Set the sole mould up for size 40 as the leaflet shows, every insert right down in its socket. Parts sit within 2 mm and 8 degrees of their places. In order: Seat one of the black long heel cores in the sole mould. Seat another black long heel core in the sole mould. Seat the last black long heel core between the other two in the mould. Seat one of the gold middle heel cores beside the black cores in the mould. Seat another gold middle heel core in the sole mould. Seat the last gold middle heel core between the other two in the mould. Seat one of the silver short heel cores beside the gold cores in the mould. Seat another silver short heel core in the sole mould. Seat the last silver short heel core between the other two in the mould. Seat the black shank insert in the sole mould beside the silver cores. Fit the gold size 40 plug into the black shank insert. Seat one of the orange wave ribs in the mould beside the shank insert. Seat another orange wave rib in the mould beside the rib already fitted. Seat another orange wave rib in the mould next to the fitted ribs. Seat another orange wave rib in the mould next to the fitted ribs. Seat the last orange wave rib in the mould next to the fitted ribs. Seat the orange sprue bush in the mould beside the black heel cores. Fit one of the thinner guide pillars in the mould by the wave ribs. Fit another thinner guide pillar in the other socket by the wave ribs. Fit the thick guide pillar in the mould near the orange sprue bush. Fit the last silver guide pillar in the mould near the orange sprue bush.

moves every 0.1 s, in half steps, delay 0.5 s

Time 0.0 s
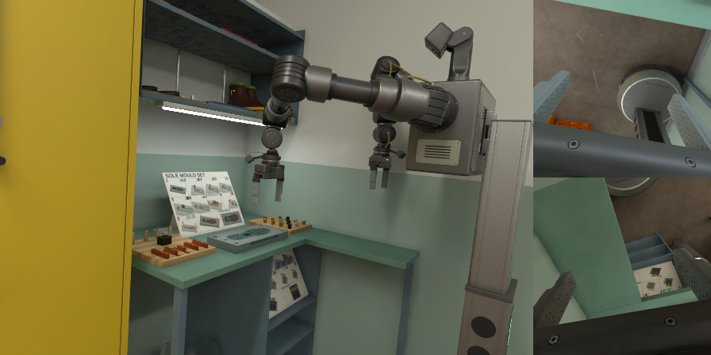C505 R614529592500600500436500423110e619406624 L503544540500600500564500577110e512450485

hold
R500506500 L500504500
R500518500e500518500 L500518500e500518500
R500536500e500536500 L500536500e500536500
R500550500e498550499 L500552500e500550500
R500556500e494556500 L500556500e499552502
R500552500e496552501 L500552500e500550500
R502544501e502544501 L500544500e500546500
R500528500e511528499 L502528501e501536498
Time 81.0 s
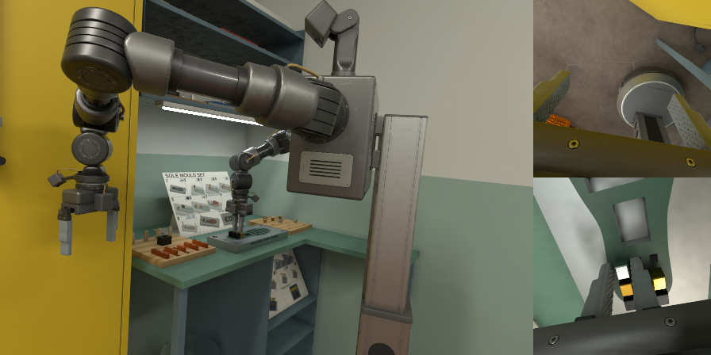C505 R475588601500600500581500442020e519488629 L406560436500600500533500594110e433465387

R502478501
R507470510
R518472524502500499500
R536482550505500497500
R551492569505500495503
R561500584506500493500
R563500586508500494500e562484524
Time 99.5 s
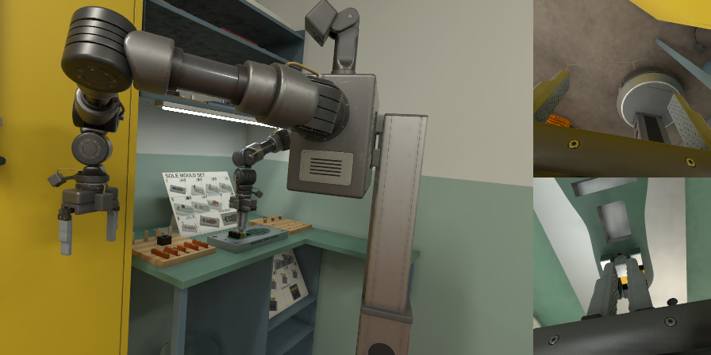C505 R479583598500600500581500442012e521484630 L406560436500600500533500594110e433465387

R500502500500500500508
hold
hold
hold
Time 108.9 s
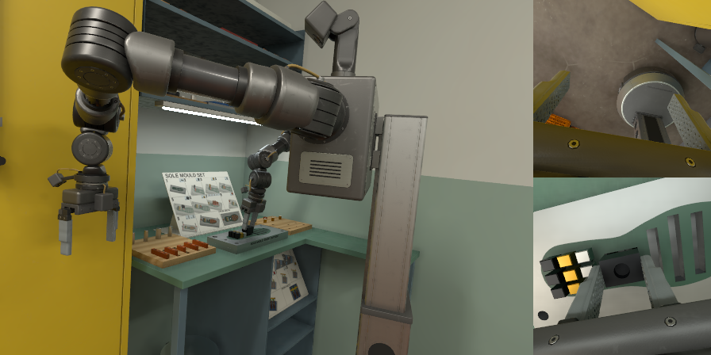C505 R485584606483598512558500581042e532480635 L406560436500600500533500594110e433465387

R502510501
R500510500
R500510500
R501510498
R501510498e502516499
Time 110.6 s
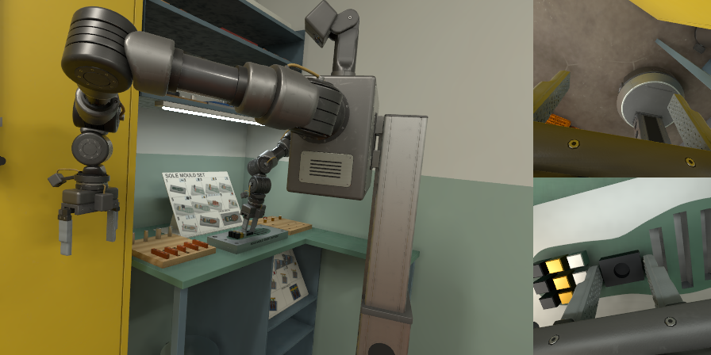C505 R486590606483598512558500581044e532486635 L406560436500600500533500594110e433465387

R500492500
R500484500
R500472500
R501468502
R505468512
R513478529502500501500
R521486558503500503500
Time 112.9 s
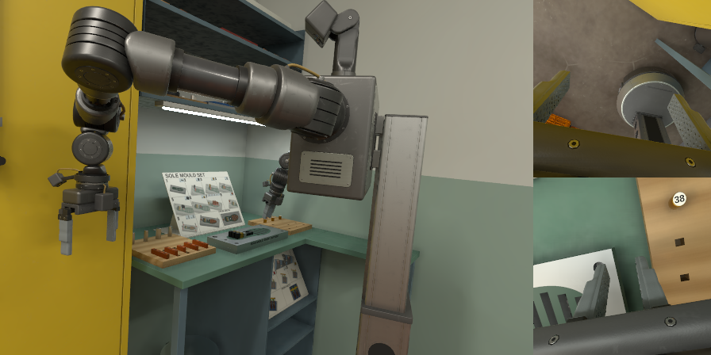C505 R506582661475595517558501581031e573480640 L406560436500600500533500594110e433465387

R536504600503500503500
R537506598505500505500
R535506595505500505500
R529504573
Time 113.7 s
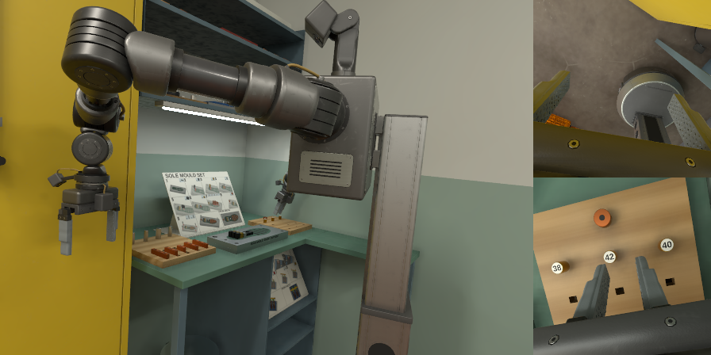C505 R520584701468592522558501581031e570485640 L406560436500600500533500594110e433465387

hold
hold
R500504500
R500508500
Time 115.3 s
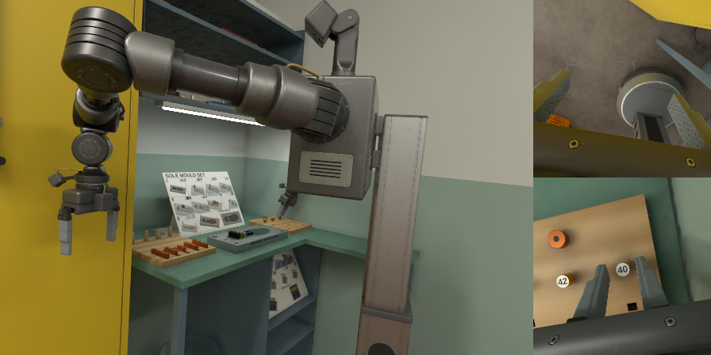C505 R524589712467591524558500581031e561495639 L406560436500600500533500594110e433465387

R500500500500500500469
hold
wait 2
R501496498
R501492498
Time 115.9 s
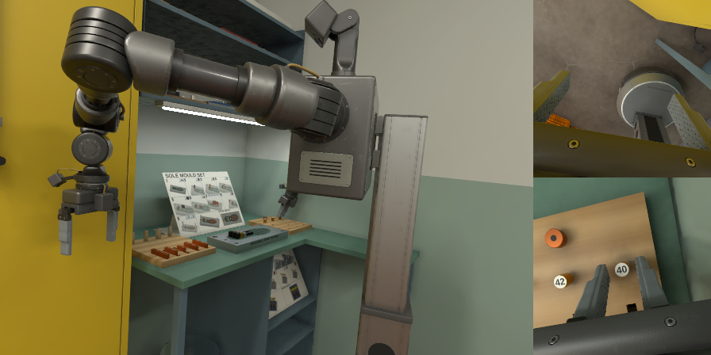C505 R524590712467591524558500581031e560496638 L406560436500600500533500594110e433465387

R499482496
R494474486
R488468463
R475466433
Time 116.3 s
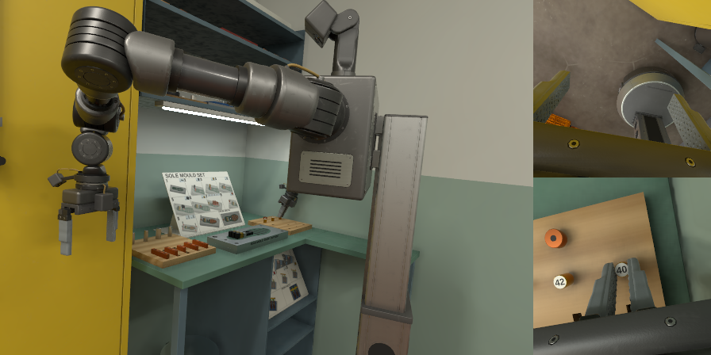C505 R524590712467591524558500581014e560496638 L406560436500600500533500594110e433465387

R467466410
R464472400
R464482398
R462492400
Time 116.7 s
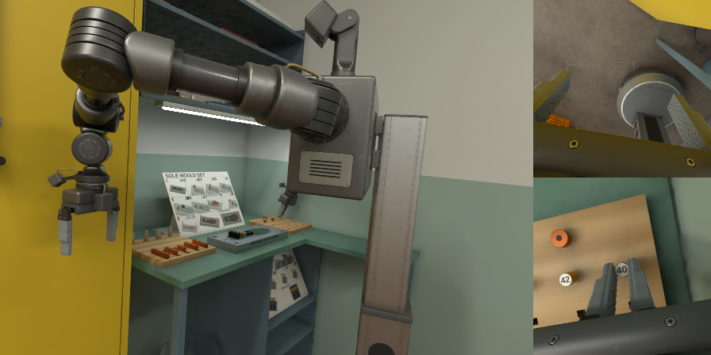C505 R524587711467591524558500581014e563492639 L406560436500600500533500594110e433465387

R462498400
R462500400
R462500400
R462500400
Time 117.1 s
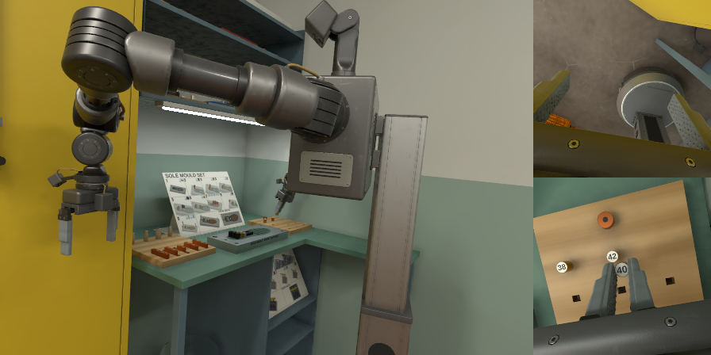C505 R517580693467591524558499581014e578482639 L406560436500600500533500594110e433465387

R462500400e482498505
R464500400e472498504
R464500400e465496507
R462500398e455502506
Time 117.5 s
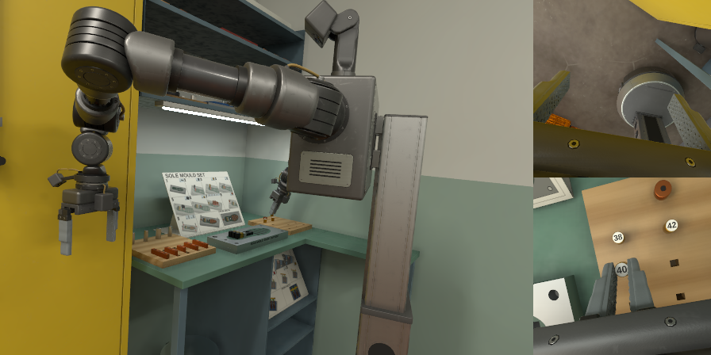C505 R511580676467591524558500581014e581481639 L406560436500600500533500594110e433465387

R464500400
R464500400
R464500400
R462500400
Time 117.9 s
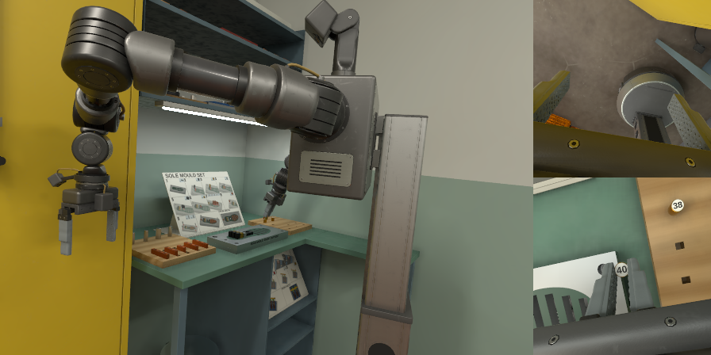C505 R503580653467591524558500581014e576481639 L406560436500600500533500594110e433465387

R461502402
R462506400e387508489
R467510410
R475512433
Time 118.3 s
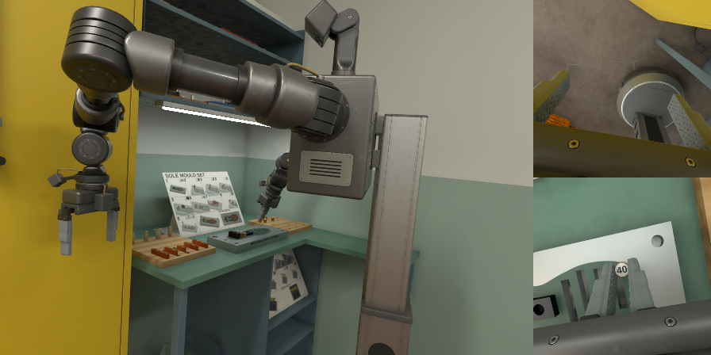C505 R496580636467591524558500581014e568482640 L406560436500600500533500594110e433465387

R486512461
hold
R501502496
hold
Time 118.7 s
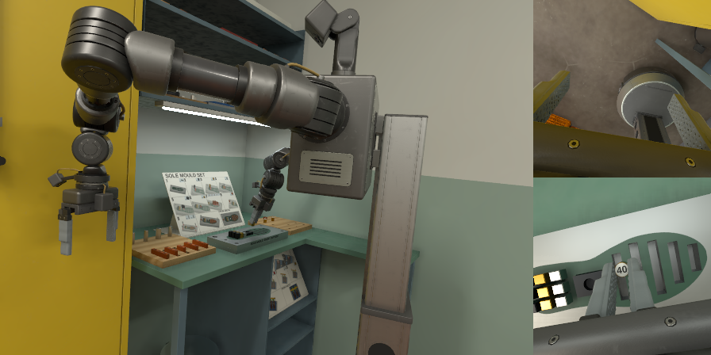C505 R488581614467591524558500581014e544484638 L406560436500600500533500594110e433465387

hold
hold
R498502499
R498504499
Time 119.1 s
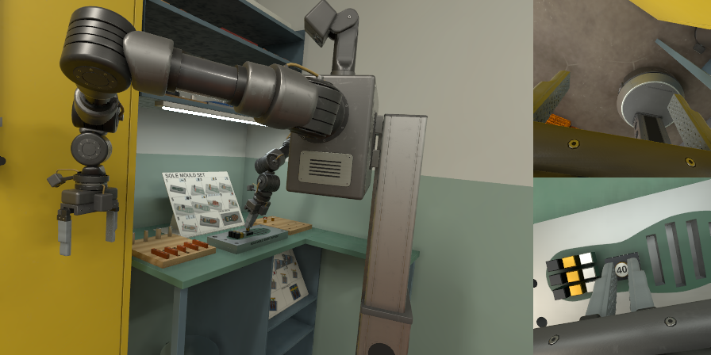C505 R485582606467591524558500581014e537486636 L405560436500600500533500594110e433465387

R500508500
R500508500
R500510500
R500508500
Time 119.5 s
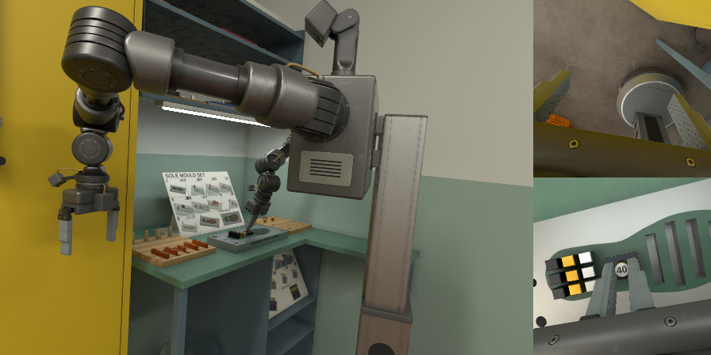C505 R486582606467591524558500581014e538486636 L406560436500600500533500594110e433465387

R500508500
R500508500
R500508500
R500506500500502500510
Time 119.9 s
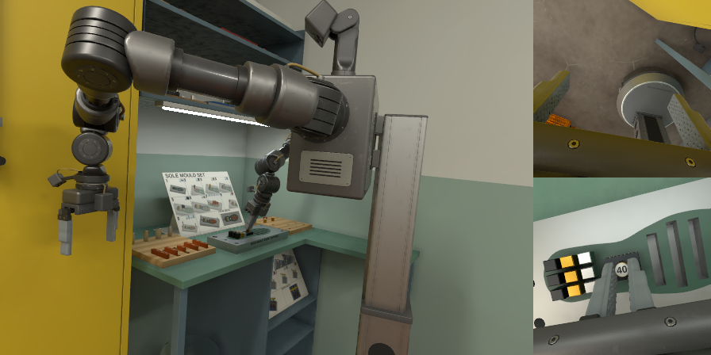C505 R485584606467591524558500581014e537487636 L406560436500600500533500594110e433465387

R500502500500502500509
hold
hold
hold
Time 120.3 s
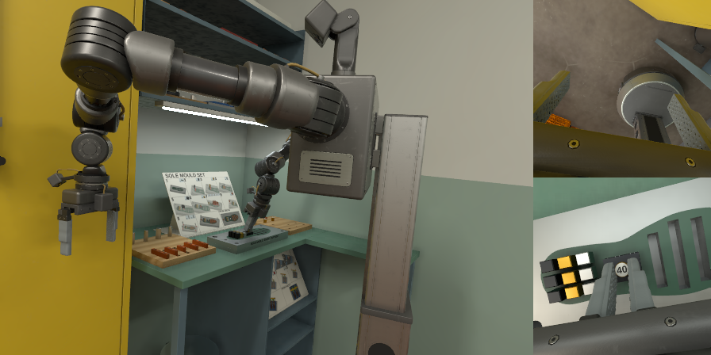C505 R485586606467591524558500581014e537488636 L406560436500600500533500594110e433465387

hold
R500494500
R501484498500498500500
R496474493501492498500
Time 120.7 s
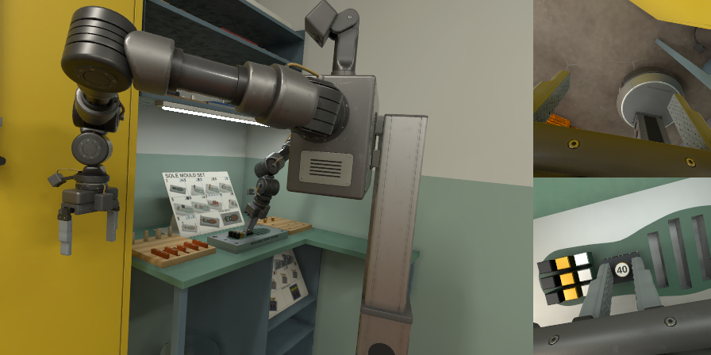C505 R485586606467591524559500581023e537489636 L406560436500600500533500594110e433465387

R487468486501484496504
R473470471500472492500
R461476460501464488517
R453488453501460488500
R453496451503460488515e436488478
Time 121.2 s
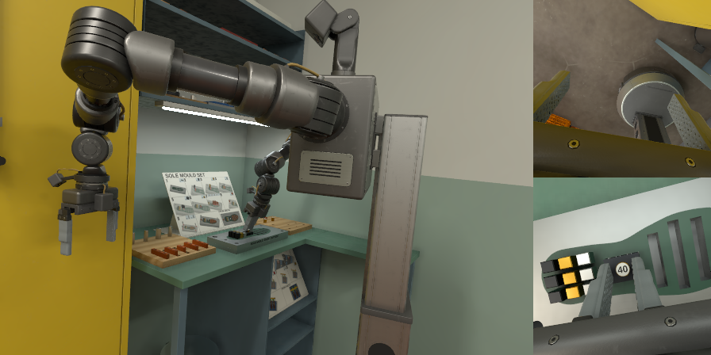C505 R485584606467591524558500581023e537488636 L406560436500600500533500594110e433465387

R453498451503460488500
R453498451501460488514
R455500452501460488500
R455500452501460488513
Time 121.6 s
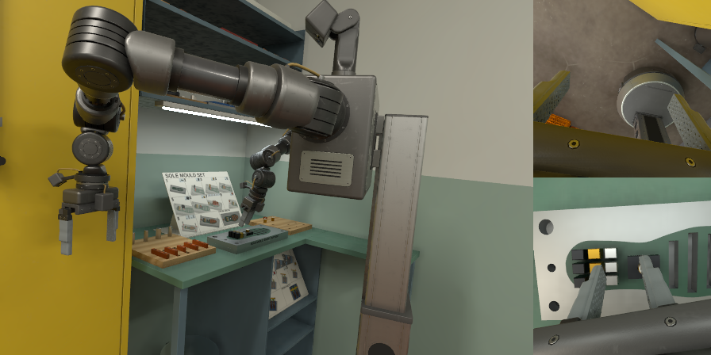C505 R480579600468593518541496591040e532484635 L406560436500600500533500594110e433465387

R453500451501458488500
R453500451501458488500
R455502452501460488500
R455504452501460488500
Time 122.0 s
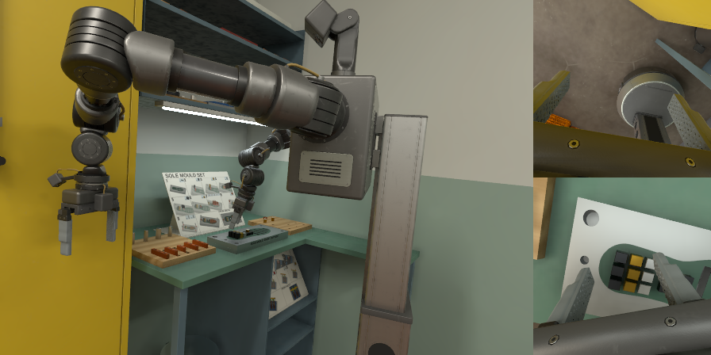C505 R470579591472595511514493599067e519482630 L406560436500600500533500594110e433465387

R455508452501460488500e439492450
R453512451501460488500e441498446
R455514452501460490500e445500445
R453516451501460490500e446504441
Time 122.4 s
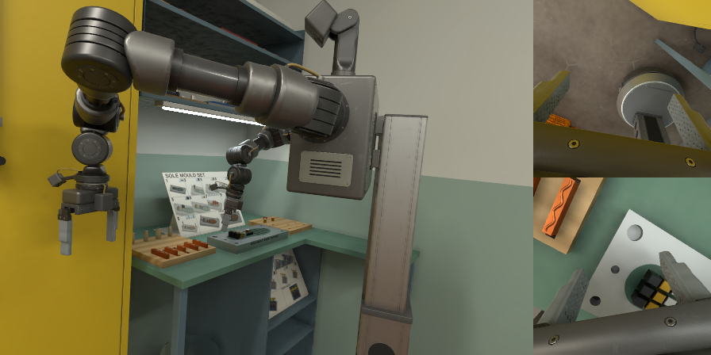C505 R461579581478597505484491598080e508482623 L406560436500600500533500594110e433465387

R455516454503460488500e446506435
R455516452503460488500e445508428
R455514452501460488500
R457516454501460490500
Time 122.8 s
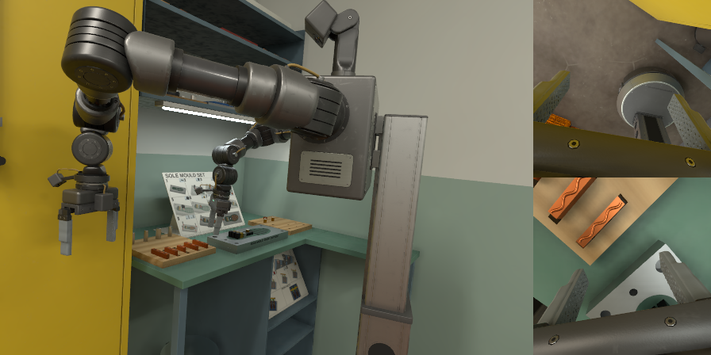C505 R452581572486599501457493590080e496481613 L406560436500600500533500594110e433465387

R466512465502468492500
R477508477502476494500
R491502489501488496500
hold
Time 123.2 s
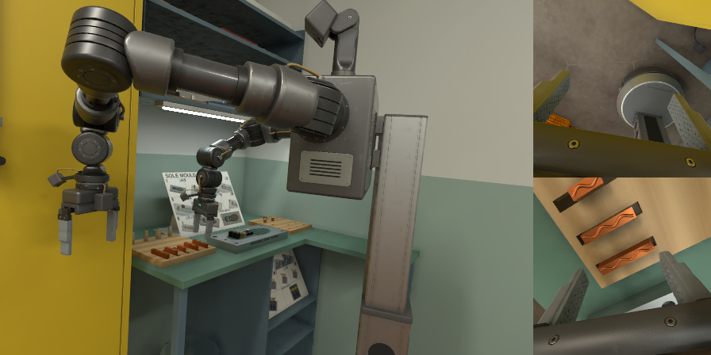C505 R443584562494600500434496575080e486482600 L406560436500600500533500594110e433465387

hold
hold
hold
R500512500
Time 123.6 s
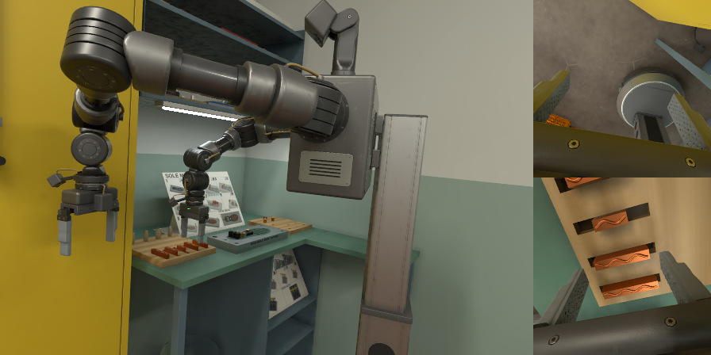C505 R437587556500600500420500559080e478483588 L406560436500600500533500594110e433465387

R499524502
R500532500
R499528502
R502516501500498500500
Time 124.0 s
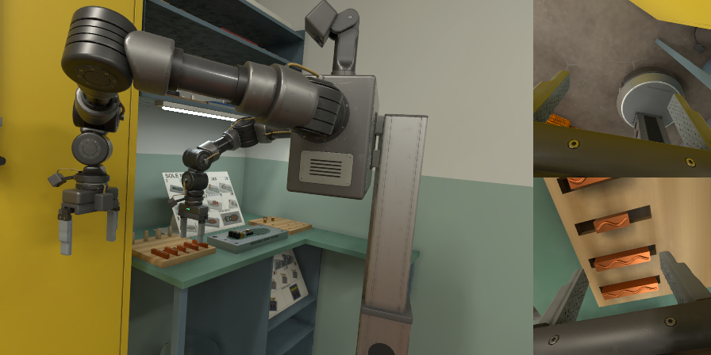C505 R437586555500600500419500559080e478483587 L406560436500600500533500594110e433465387

hold
hold
R500500500500500500460
R500500500500500500460
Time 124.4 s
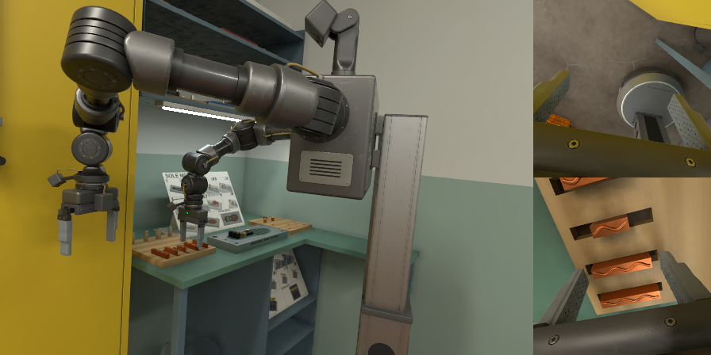C505 R437591555500600500419500559080e477486586 L406560436500600500533500594110e433465387

R500500500500500500460
R500500500500500500460
R500500500500502500490
R500500500500500500490
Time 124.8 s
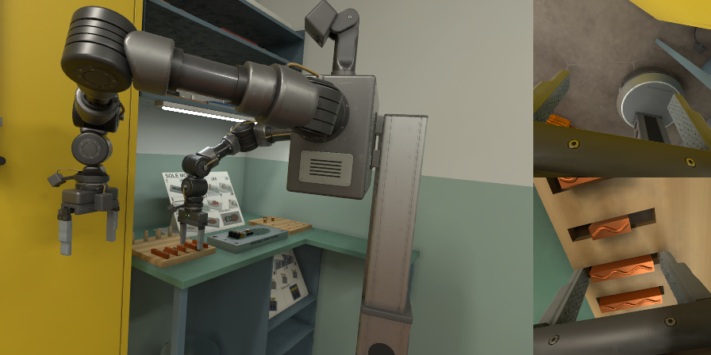C505 R437592555500600500419500558080e477488585 L406560436500600500533500594110e433465387

R500498500500500500490
R500492500
R500480500
R500466500
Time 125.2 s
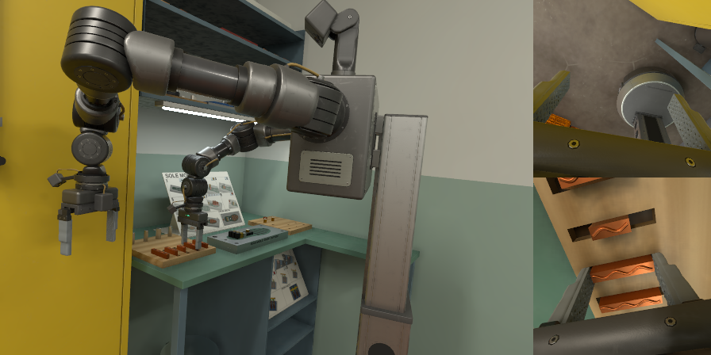C505 R437592555500600500419500558066e477488585 L406560436500600500533500594110e433465387

R503456503
R511452512
R521450522
R541450545
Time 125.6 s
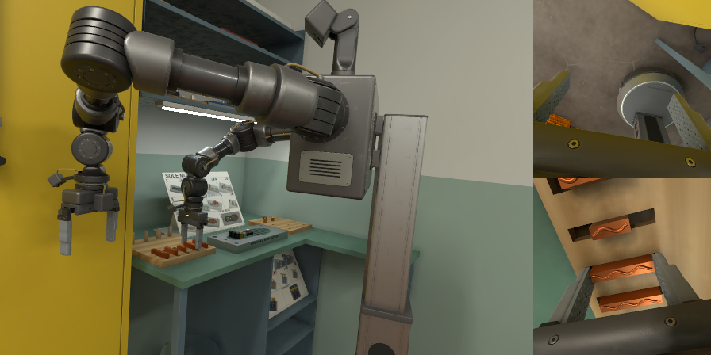C505 R437591555500600500419500559065e477487585 L406560436500600500533500594110e433465387

R561452565
R572454577
R575454580
R575460580
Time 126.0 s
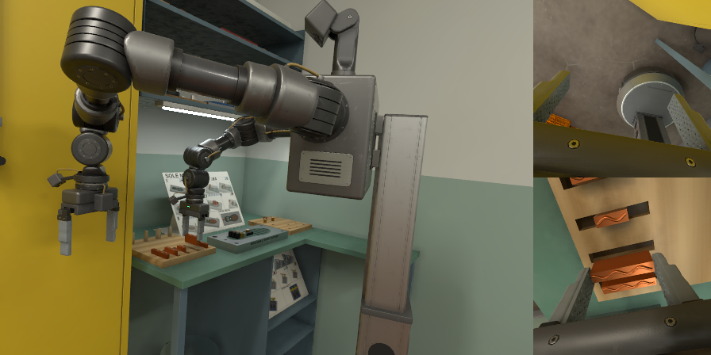C505 R438583557500600500419500558065e478482588 L406560436500600500533500594110e433465387

R574470577
R574484577e578480570
R574494577e576486561
R574500577e583492561
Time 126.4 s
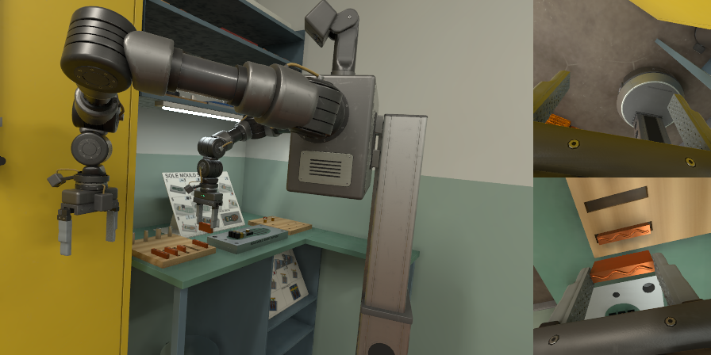C505 R449574569499600500419500558065e487474602 L406560436500600500533500594110e433465387

R572500577e584496555
R574506577e589506552
R572516577e594526550
R573532579
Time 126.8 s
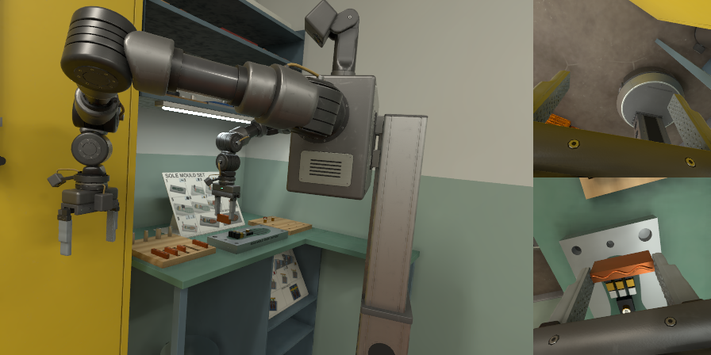C505 R464569585500600500419500558065e502469618 L406560436500600500533500594110e433465387

R570546574
R555552557
R535550537
R514538516
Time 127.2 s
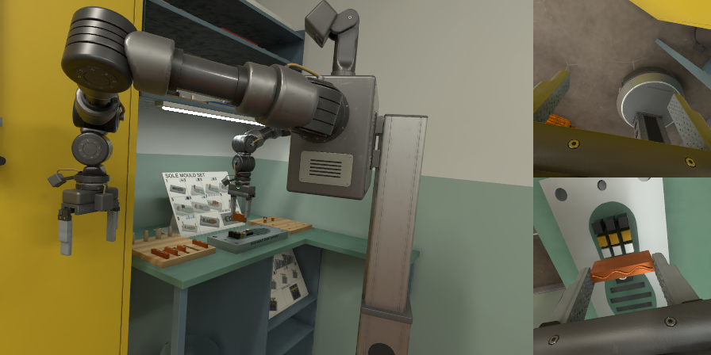C505 R478570600500600500419500558065e518468629 L406560436500600500533500594110e433465387

R505524505
R501512498
R501504498
hold
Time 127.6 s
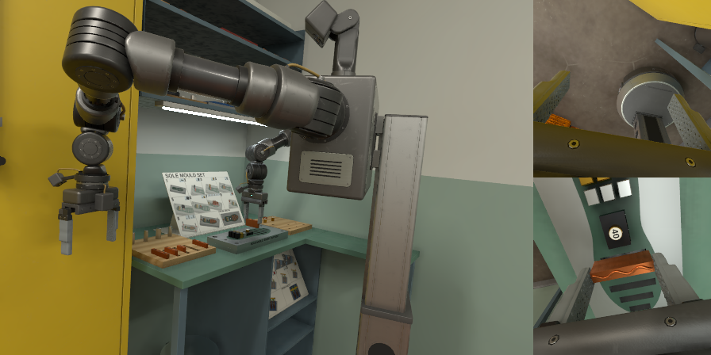C505 R491579614500600500419500558065e535475636 L406560436500600500533500594110e433465387

hold
hold
hold
R500500500
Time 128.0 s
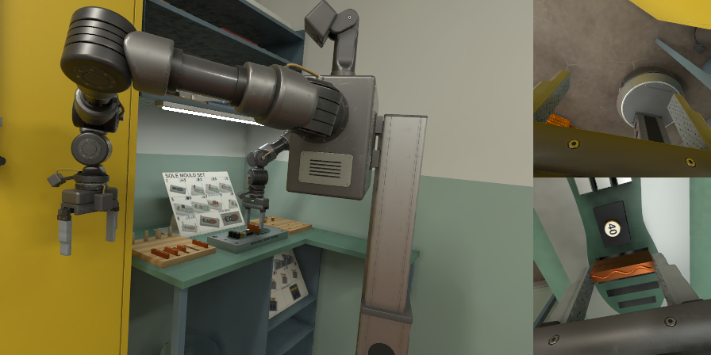C505 R492584615500600500419500558065e536479637 L406560436500600500533500594110e433465387

R500502500
R500506500
R500510500
R500512500
R500510500e504512501
